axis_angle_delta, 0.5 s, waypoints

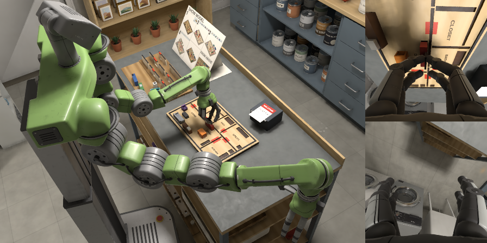R 624 -466 298, 0 0 -100, 76 64 0, 126, tips 18 -74 147, 18 74 147, -18 74 147, -18 -74 147. L 518 235 78, 8 -24 -97, 95 32 0, 0, tips 18 6 146, 18 -9 146, -18 -13 146, -18 13 146. Base. Camera 244 -926 1353, 8 68 -73, 97 -21 -10

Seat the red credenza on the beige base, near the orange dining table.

right position: 0.0 0.0 0.0
left position: 0.1 0.1 -1.0; rotation: -0.85 -0.53 -0.09 0.3; thumb: 0.0 -0.8 -0.3; index: 0.0 1.2 -0.5; middle: 0.0 0.0 0.0; ring: 0.0 0.0 0.0
base: 0.0 0.0 0.0
